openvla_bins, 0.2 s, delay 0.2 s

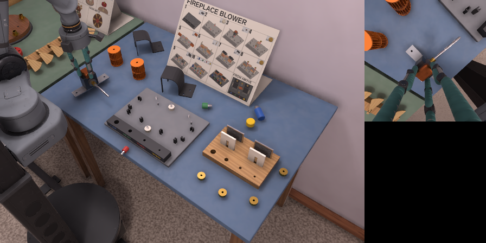R -380 -199 1294, 3 65 76, 69 54 -49, 43. Base. Camera 940, -3 -65 -76

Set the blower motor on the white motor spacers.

155 136 111 128 127 124 65 128 128 128
